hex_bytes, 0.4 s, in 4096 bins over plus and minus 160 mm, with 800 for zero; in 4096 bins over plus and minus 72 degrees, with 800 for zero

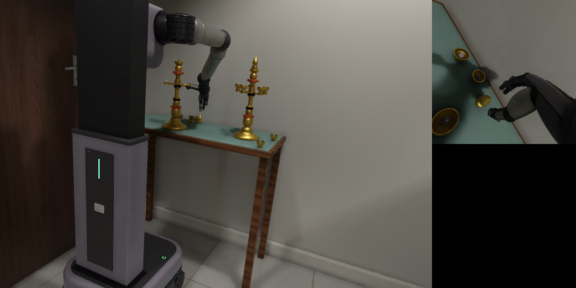R -63 238 1676, -2 100 0, 13 0 99, 43, tips 12 11 105, 20 67 105, 5 67 105, -8 34 56. Base. Camera 1089, 2 25 97, 100 -10 0

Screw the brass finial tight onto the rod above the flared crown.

8118298B67FE7EA7CE77C800800800800800800800800800800800800800800800
